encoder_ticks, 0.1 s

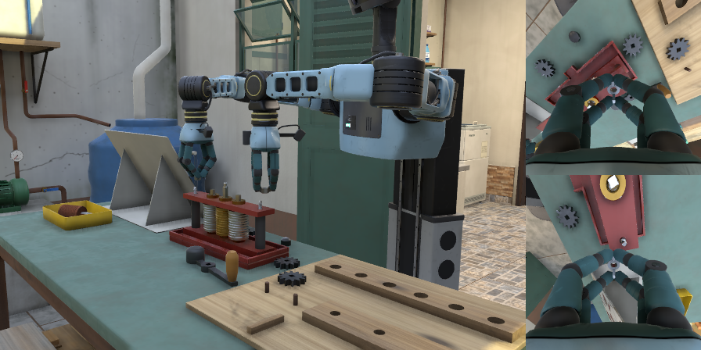R joints 99 24 -99 74 -80 87 -140, 549 -106 173, -1 1 -100, 99 17 -1, 0, tips 19 -7 129, 19 7 130, -19 8 130, -19 -6 130. L joints 97 43 -94 107 -84 90 139, 450 141 175, -1 0 -100, 26 97 0, 0, tips 18 6 130, 19 -8 130, -19 -6 131, -19 8 130. Torso joints 741. Base. Camera 829 1156 363, -34 -93 -15, -94 35 0
3171,2319,925,2894,1134,3042,453,0,19,-7,129,19,7,130,-19,8,130,-19,-6,130,3154,2536,984,3267,1088,3069,3631,0,18,6,130,19,-8,130,-19,-6,131,-19,8,130,741,0,0,2048

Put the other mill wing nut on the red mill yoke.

3168,2278,928,2825,1131,3045,435,0,19,7,121,19,-16,116,-19,-16,116,-19,19,115,3157,2511,985,3186,1085,3076,3661,0,18,-9,121,19,17,115,-19,19,114,-19,-17,115,741,0,0,2048
